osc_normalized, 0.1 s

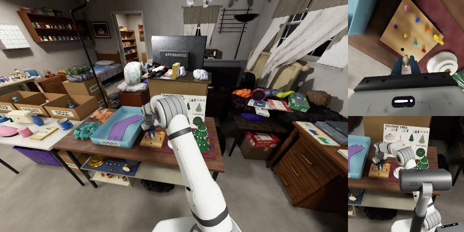R 651 212 106, -1 0 -100, 44 -90 0, 21. Camera 11 138 715, 81 -12 -57, -14 -99 0

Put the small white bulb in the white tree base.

[0.000, -0.068, 0.036, 0.003, 0.001, 0.333, 0.66]
